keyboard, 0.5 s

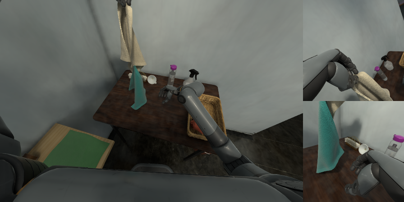R 71 509 408, -48 87 -10, -22 -1 98, 39, tips 17 19 124, 26 74 125, 6 75 125, -15 75 121. L -94 70 485, 19 97 17, -70 26 -67, 1, tips 18 -41 121, 25 -58 124, 6 -59 124, -13 -56 121. Base. Head 3 53. Camera 1358, 0 80 61, 100 0 0

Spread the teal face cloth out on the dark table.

R> a31 f10 w57 i4 q17 l2 z2 index 0 1 0 ring 0 1 0 L> x1
